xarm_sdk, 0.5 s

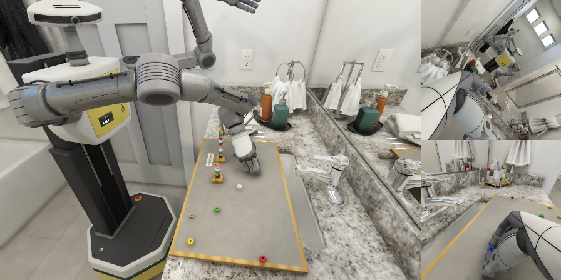R 737 -30 16, 47 6 -88, 18 -98 2, 4, tips 17 36 122, 19 66 124, 7 47 80, -10 43 71. L 608 230 552, 50 -85 -19, -77 -53 35, 104, tips 9 10 133, 25 -112 135, 7 -113 135, -11 -113 131. Base. Camera 716 -609 512, -23 80 -55, 97 26 -2
right.set_servo_cartesian([736.7, -29.6, 15.9, 178.5, -28.2, 10.8])
right.set_gripper_position(32)
right.move_thumb(17.3, 36.2, 122.3)
right.move_index(18.6, 65.6, 124.1)
right.move_middle(6.7, 47.1, 80.0)
right.move_ring(-10.5, 43.4, 71.2)
left.set_servo_cartesian([608.0, 229.8, 551.6, 118.8, -66.3, 3.7])
left.set_gripper_position(850)
left.move_thumb(8.8, 9.9, 133.1)
left.move_index(24.9, -112.5, 134.8)
left.move_middle(6.5, -112.5, 135.3)
left.move_ring(-11.4, -113.3, 131.3)
base.move(0.0, 0.0, 0.0)

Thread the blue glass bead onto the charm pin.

right.set_servo_cartesian([737.0, -29.8, 18.2, 178.5, -28.1, 10.8])
right.set_gripper_position(0)
right.move_thumb(17.3, 40.3, 121.2)
right.move_index(18.7, 62.1, 122.2)
right.move_middle(6.8, 47.2, 74.6)
right.move_ring(-10.5, 43.4, 66.3)
left.set_servo_cartesian([608.7, 230.0, 551.3, 118.9, -66.4, 3.5])
